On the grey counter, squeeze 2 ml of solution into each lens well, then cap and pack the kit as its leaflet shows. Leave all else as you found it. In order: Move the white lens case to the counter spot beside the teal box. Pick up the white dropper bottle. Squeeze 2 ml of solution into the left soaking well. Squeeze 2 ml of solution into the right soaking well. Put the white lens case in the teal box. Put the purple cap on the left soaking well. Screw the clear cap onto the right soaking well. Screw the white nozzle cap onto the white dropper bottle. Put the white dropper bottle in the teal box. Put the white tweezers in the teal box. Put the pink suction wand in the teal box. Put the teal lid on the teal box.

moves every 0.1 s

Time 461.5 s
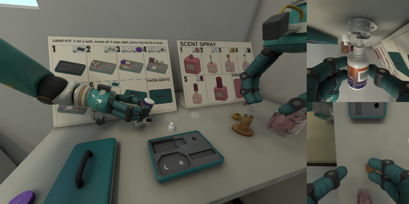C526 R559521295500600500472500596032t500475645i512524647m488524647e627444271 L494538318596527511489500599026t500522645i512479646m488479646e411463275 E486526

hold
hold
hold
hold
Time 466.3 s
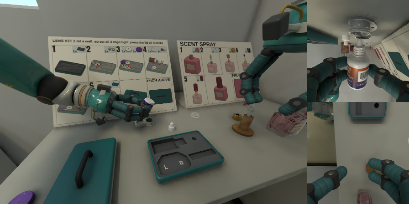C526 R559521295500600500472500596032t500475645i512524647m488524647e627444271 L494538318596527511489500599026t500522645i512479646m488479646e411463275 E486526

hold
hold
hold
hold
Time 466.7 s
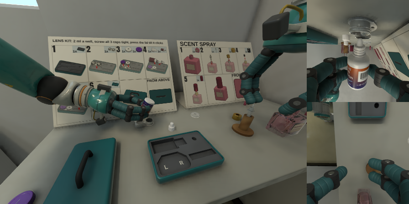C526 R559521295500600500472500596032t500475645i512524647m488524647e627444271 L494538318596527511489500599026t500522645i512479646m488479646e411463275 E486526

hold
hold
hold
hold
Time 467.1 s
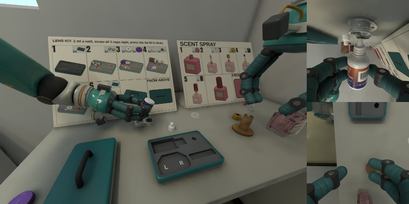C526 R559521295500600500472500596032t500475645i512524647m488524647e627444271 L494538318596527511489500599026t500522645i512479646m488479646e411463275 E486526

hold
hold
hold
hold
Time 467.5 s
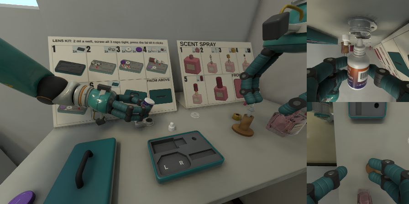C526 R559521295500600500472500596032t500475645i512524647m488524647e627444271 L494538318596527511489500599026t500522645i512479646m488479646e411463275 E486526

hold
hold
hold
hold
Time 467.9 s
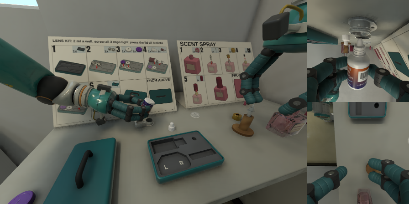C526 R559521295500600500472500596032t500475645i512524647m488524647e627444271 L494538318596527511489500599026t500522645i512479646m488479646e411463275 E486526

hold
hold
hold
hold
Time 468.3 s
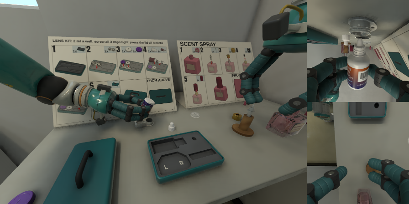C526 R559521295500600500472500596032t500475645i512524647m488524647e627444271 L494538318596527511489500599026t500522645i512479646m488479646e411463275 E486526

hold
hold
hold
hold
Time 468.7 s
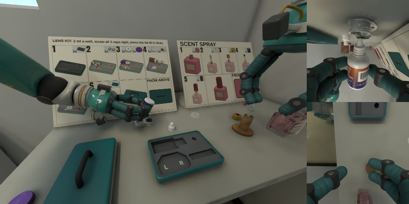C526 R559521295500600500472500596032t500475645i512524647m488524647e627444271 L494538318596527511489500599026t500522645i512479646m488479646e411463275 E486526

hold
hold
hold
hold
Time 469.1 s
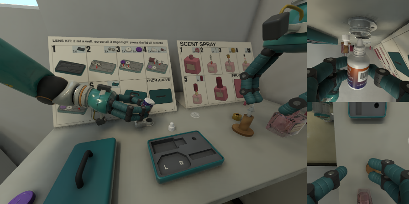C526 R559521295500600500472500596032t500475645i512524647m488524647e627444271 L494538318596527511489500599026t500522645i512479646m488479646e411463275 E486526

hold
hold
hold
hold
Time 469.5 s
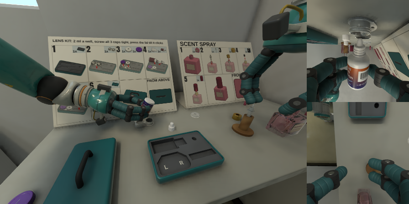C526 R559521295500600500472500596032t500475645i512524647m488524647e627444271 L494538318596527511489500599026t500522645i512479646m488479646e411463275 E486526

hold
hold
hold
hold
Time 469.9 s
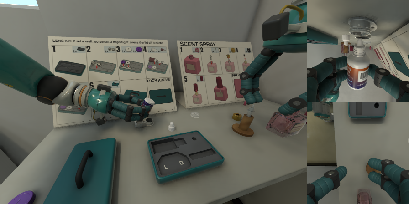C526 R559521295500600500472500596032t500475645i512524647m488524647e627444271 L494538318596527511489500599026t500522645i512479646m488479646e411463275 E486526

hold
hold
hold
hold
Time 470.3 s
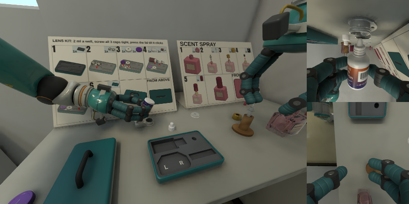C526 R559521295500600500472500596032t500475645i512524647m488524647e627444271 L494538318596527511489500599026t500522645i512479646m488479646e411463275 E486526

hold
hold
hold
hold
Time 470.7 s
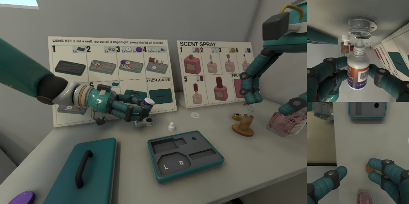C526 R559521295500600500472500596032t500475645i512524647m488524647e627444271 L494538318596527511489500599026t500522645i512479646m488479646e411463275 E486526

hold
hold
hold
hold
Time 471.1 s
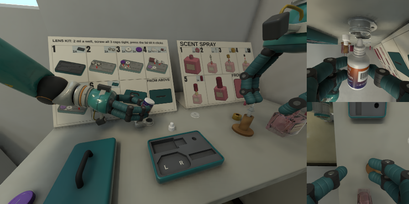C526 R559521295500600500472500596032t500475645i512524647m488524647e627444271 L494538318596527511489500599026t500522645i512479646m488479646e411463275 E486526

hold
hold
hold
hold
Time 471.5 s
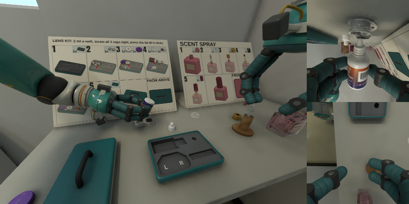C526 R559521295500600500472500596032t500475645i512524647m488524647e627444271 L494538318596527511489500599026t500522645i512479646m488479646e411463275 E486526

hold
hold
hold
hold
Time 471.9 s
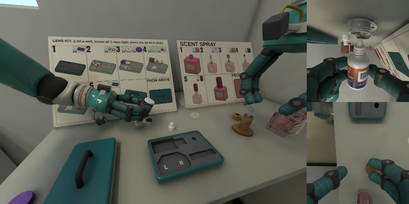C526 R559521295500600500472500596032t500475645i512524647m488524647e627444271 L494538318596527511489500599026t500522645i512479646m488479646e411463275 E486526

hold
hold
hold
hold
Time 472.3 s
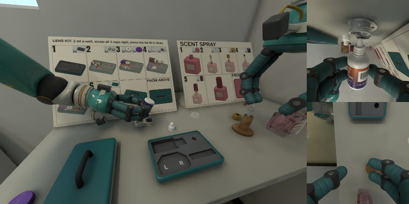C526 R559521295500600500472500596032t500475645i512524647m488524647e627444271 L494538318596527511489500599026t500522645i512479646m488479646e411463275 E486526

hold
hold
hold
hold
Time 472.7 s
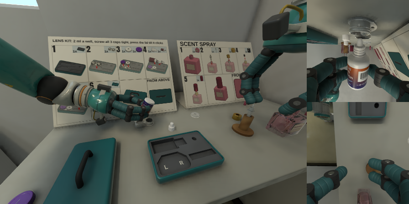C526 R559521295500600500472500596032t500475645i512524647m488524647e627444271 L494538318596527511489500599026t500522645i512479646m488479646e411463275 E486526

hold
hold
hold
hold
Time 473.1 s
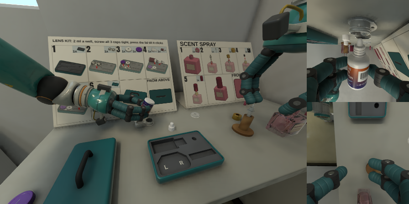C526 R559521295500600500472500596032t500475645i512524647m488524647e627444271 L494538318596527511489500599026t500522645i512479646m488479646e411463275 E486526

hold
hold
hold
hold
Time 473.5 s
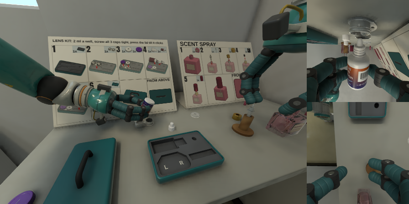C526 R559521295500600500472500596032t500475645i512524647m488524647e627444271 L494538318596527511489500599026t500522645i512479646m488479646e411463275 E486526

hold
Li500510497m500510497
hold
hold
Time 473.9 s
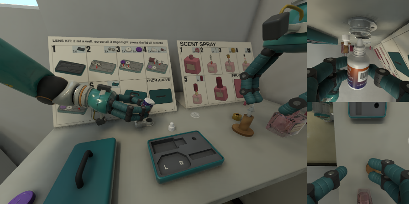C526 R559521295500600500472500596032t500475645i512524647m488524647e627444271 L494538318596527511489500599026t500522645i512479646m488479646e411463275 E486526

hold
hold
hold
hold
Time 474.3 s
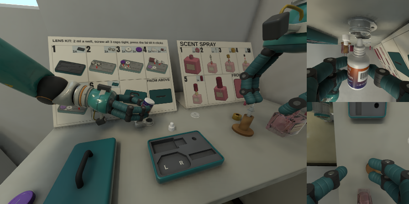C526 R559521295500600500472500596032t500475645i512524647m488524647e627444271 L494538318596527511489500599026t500522645i512479646m488479646e411463275 E486526

hold
hold
hold
hold
